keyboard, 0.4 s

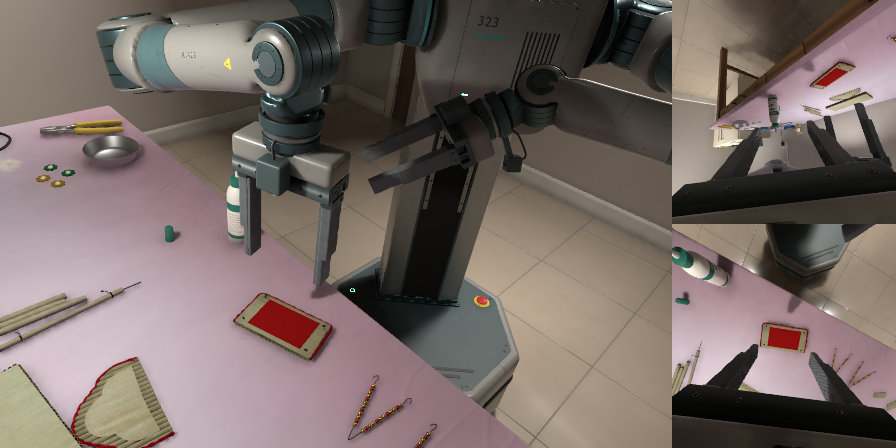R -28 410 488, 0 100 0, 88 0 -47, 94. L 92 364 662, -87 50 -5, 6 0 -100, 84. Camera 1302, 5 58 81, 100 -9 0

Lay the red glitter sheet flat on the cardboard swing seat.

esc
